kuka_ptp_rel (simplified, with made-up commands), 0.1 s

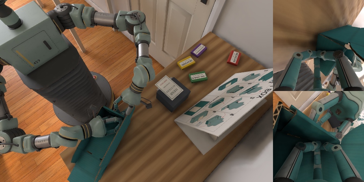R joints 69 21 -67 83 -98 50 -163, 605 98 31, 22 87 -45, 89 1 46, 0, tips 0 0 141, -5 10 141, -9 0 146. L joints 90 43 -93 82 -71 65 -24, 589 118 29, 9 -72 -69, 80 -36 48, 4, tips 0 0 137, 1 -9 140, -15 -15 142. Torso joints 203. Base. Camera 854 57 804, -37 23 -90, 65 76 -7

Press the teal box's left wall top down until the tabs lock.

R: PTP_REL {A1 -0.06, A2 0.07, A3 0.06, A4 0.12, A5 0.02, A6 -0.03, A7 0.02}
R: GRIP(34.6)
R: SET_middle({middle_x 1.0, middle_y -1.3, middle_z 0.8})
L: GRIP(7.8)
L: SET_thumb({thumb_x 0.0, thumb_y 3.6, thumb_z 2.3})
L: SET_index({index_x 4.1, index_y -2.3, index_z 3.6})
L: SET_middle({middle_x -6.2, middle_y -3.9, middle_z 2.2})
